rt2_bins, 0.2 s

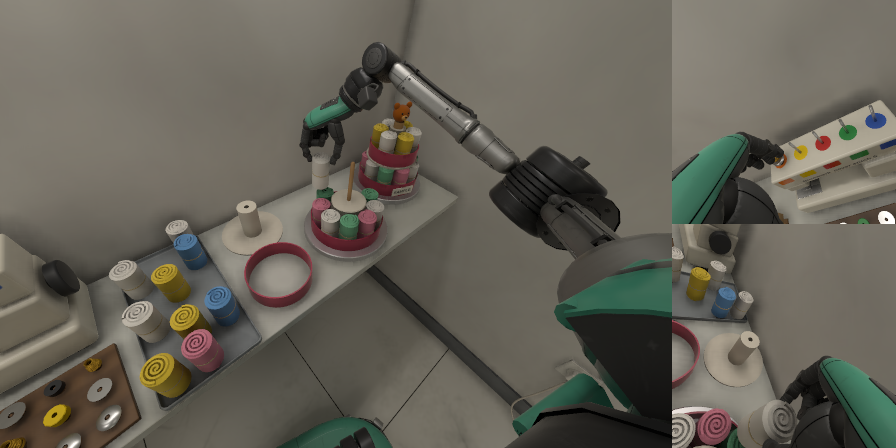R 614 -226 197, 0 1 -100, 51 86 1, 23, tips 15 19 124, 15 72 125, 7 44 69, -10 41 61, -21 40 56. L 352 418 340, 1 0 -100, -86 -51 -1, 96, tips 15 12 123, 21 -106 124, 4 -106 125, -13 -107 122, -28 -104 102. Base. Head -24 39. Camera 134 -35 512, 62 -32 -72, -40 -91 5

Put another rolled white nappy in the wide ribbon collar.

0 132 101 127 128 128 126 231 128 128 128 128 128 128 128 128 128 128 128 128 128 128 128 128 128 128 128 128 128 0 128 128 128 128 128 128 128 128 128 128 128 128 128 128 128 128 128 128 128 128
